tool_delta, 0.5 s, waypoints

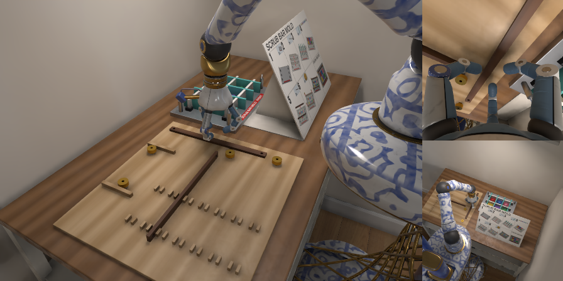R 4 482 705, -1 100 -1, 45 1 89, 42, tips 0 -29 133, 25 14 133, -25 14 133. Base. Camera 522, -1 59 81, 100 2 0

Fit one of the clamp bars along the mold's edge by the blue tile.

R498503532500500501501t500500500i500500500m500500500 B500500500
